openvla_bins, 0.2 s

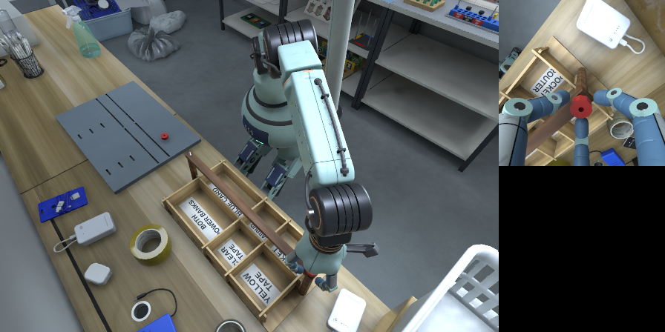R 136 223 639, 1 63 78, -55 65 -52, 34, tips 0 -25 147, 22 12 146, -22 12 147. Base. Camera 810, 0 -63 -78

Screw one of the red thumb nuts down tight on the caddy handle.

128 128 128 127 78 66 63 128 128 128 128 128 128 128 128 128 128 128 128
